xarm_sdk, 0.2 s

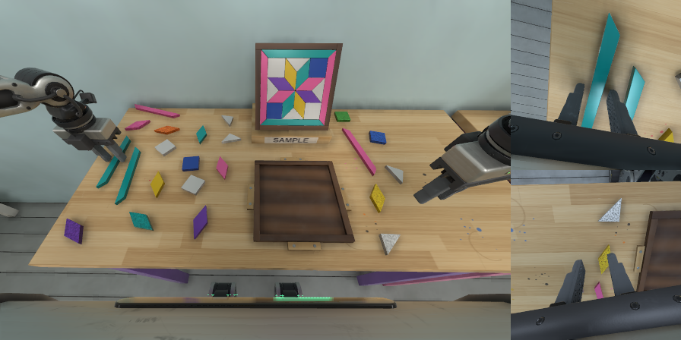R 271 -326 982, 0 0 -100, -20 98 0, 33. L 443 401 878, 0 0 -100, -2 -100 0, 33. Base. Head 0 55. Camera 112 0 1285, 57 0 -82, 0 -100 0
right.set_servo_cartesian([270.7, -326.3, 982.2, 179.9, -0.2, -168.6])
right.set_gripper_position(255)
left.set_servo_cartesian([443.1, 400.9, 877.6, -179.8, 0.0, -1.0])
left.set_gripper_position(256)
base.move(0.0, 0.0, 0.0)
head.move(0.1, 55.0)

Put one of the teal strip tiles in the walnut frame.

left.set_servo_cartesian([443.0, 400.8, 877.9, -179.9, 0.0, -1.0])
left.set_gripper_position(1)
base.move(-0.1, 0.0, 0.0)
